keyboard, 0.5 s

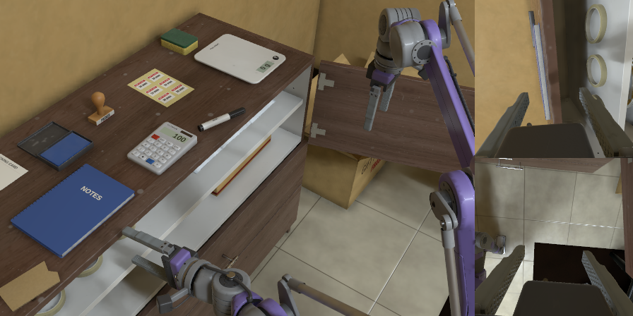R 349 803 1018, 0 100 0, 57 0 82, 80. L -180 880 679, -81 18 56, 15 98 -10, 70. Camera 1681, 2 68 73, 100 -3 0

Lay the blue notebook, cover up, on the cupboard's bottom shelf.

L> a55 f6 w40
